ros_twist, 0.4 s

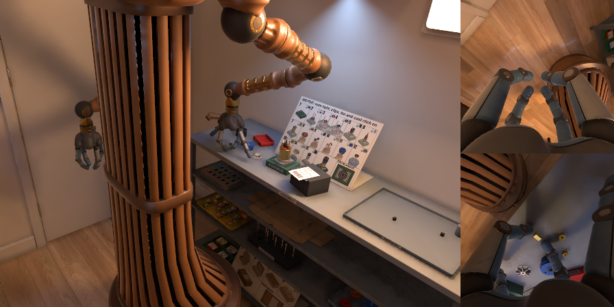R 410 145 818, 0 0 -100, 100 -2 0, 32, tips 0 -26 178, 143 0 160, 0 26 179, -142 0 161. L -115 559 701, 0 0 -100, 99 17 0, 30, tips 0 25 179, 24 0 179, 0 -25 179, -25 0 179. Base. Camera -652 -1023 1589, 60 66 -45, 76 -65 5

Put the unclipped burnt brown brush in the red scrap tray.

right_twist: {linear: {x: 0.010, y: -0.034, z: 0.105}, angular: {x: 0.00, y: 0.00, z: -0.01}}
right_gripper: {position: 0.024}
right_thumb: {thumb_x: 0.000, thumb_y: 0.010, thumb_z: 0.000}
right_index: {index_x: 0.000, index_y: 0.000, index_z: -0.001}
right_middle: {middle_x: 0.000, middle_y: -0.010, middle_z: -0.001}
right_ring: {ring_x: 0.000, ring_y: 0.000, ring_z: 0.000}
left_twist: {linear: {x: 0.000, y: 0.001, z: -0.001}, angular: {x: 0.00, y: 0.00, z: 0.00}}
left_gripper: {position: 0.030}
left_thumb: {thumb_x: 0.000, thumb_y: 0.000, thumb_z: 0.000}
left_index: {index_x: 0.000, index_y: 0.000, index_z: 0.000}
left_middle: {middle_x: 0.000, middle_y: 0.000, middle_z: 0.000}
left_ring: {ring_x: 0.000, ring_y: 0.000, ring_z: 0.000}
cmd_vel: {linear: {x: 0.000, y: 0.000}, angular: {z: 0.000}}
